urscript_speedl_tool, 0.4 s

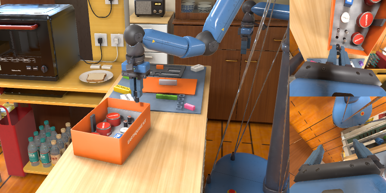R 533 586 1862, 0 100 1, -44 1 -90, 94. L -46 545 1219, 0 100 0, -93 0 37, 13. Base. Camera 707, -1 42 91, 100 3 0

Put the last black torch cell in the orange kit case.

speedl(in_tool([0.000, 0.000, 0.000, 0.00, 0.00, 0.00]), a=5) # right
rq_move(0) # right
speedl(in_tool([0.003, -0.012, 0.087, 0.00, 0.00, -0.02]), a=5) # left
rq_move(235) # left
set_base([0.001, -0.002, -0.001])
